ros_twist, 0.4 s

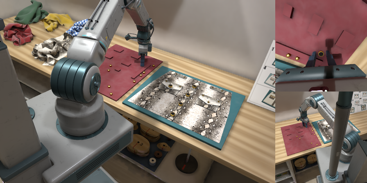R 635 265 23, 0 0 -100, 75 66 0, 34. Base. Camera -211 -485 712, 58 53 -62, 70 -72 4

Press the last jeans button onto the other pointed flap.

twist: {linear: {x: 0.000, y: 0.000, z: -0.002}, angular: {x: 0.00, y: 0.00, z: 0.00}}
gripper: {position: 0.000}
cmd_vel: {linear: {x: 0.000, y: 0.000}, angular: {z: 0.000}}
